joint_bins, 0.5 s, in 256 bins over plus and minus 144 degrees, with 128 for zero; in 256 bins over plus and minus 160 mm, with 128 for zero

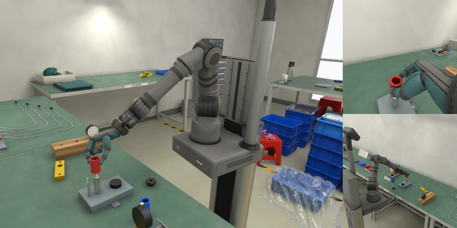R joints -50 24 -46 116 -48 -8 120, 580 89 943, 41 49 -77, 76 -65 -1, 14, tips 14 21 104, 14 57 105, 6 38 52. Torso joints 510. Base. Camera 744 762 1324, -52 -79 -32, -84 54 3

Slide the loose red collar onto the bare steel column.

125 132 124 128 129 124 130 0 128 128 128 128 128 128 128 128 128 128 128 128 128
